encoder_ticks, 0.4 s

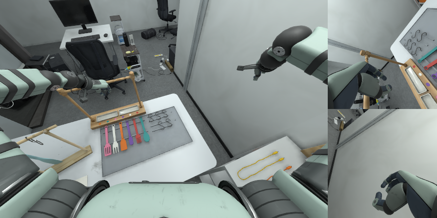R joints 142 46 41 90 72 15 -34, 562 -446 462, 2 -32 -95, 87 -46 17, 7, tips 15 25 90, 15 53 92, 6 36 62, -8 34 56. L joints 142 41 4 93 -2 -22 -86, 567 338 337, 20 14 -97, -63 78 -1, 7, tips 13 -26 104, 13 -53 105, 5 -37 62, -9 -34 55. Torso joints 836. Base. Head 0 55. Camera 127 0 808, 57 0 -82, 0 -100 0
3666,2568,2518,3068,2869,2213,1665,7,15,25,90,15,53,92,6,36,62,-8,34,56,3659,2512,2088,3110,2020,1796,1073,7,13,-26,104,13,-53,105,5,-37,62,-9,-34,55,836,0,0,2048,2049,2674

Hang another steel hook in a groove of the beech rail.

3666,2568,2518,3069,2869,2213,1665,7,15,25,90,15,54,91,6,37,61,-8,34,55,3503,2450,2182,3126,2010,1930,1179,6,13,-26,104,13,-53,105,5,-37,63,-9,-34,55,836,0,0,2048,2050,2673
